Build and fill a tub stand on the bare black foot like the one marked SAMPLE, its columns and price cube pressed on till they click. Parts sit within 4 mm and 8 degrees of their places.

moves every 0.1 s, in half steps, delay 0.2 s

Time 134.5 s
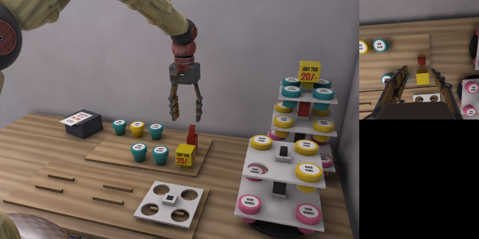C526 R497610490500600499594499466069e449493407

R417526568
R416528566
R416526566
R417526568503502500500
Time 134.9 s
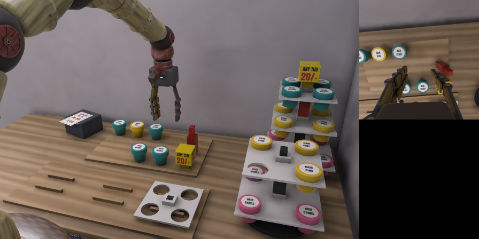C526 R479616505500600499594499465069e442499417

R417526568
R420524565
R428522556
R441518546
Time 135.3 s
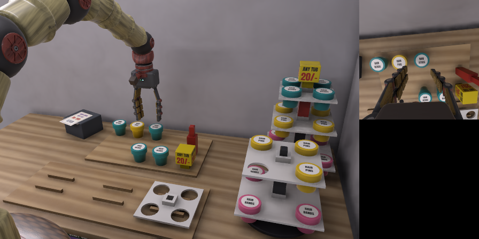C526 R461623519501600499593499464069e434508426

R459512532
R474504519
R489498506
R497496500
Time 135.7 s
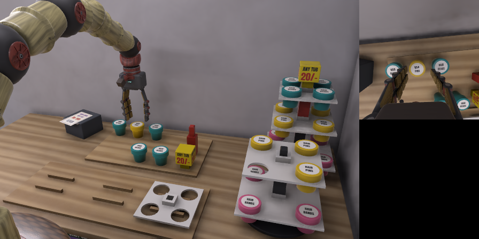C526 R451626527501600499593499465069e430515431

hold
hold
hold
hold
R503496494
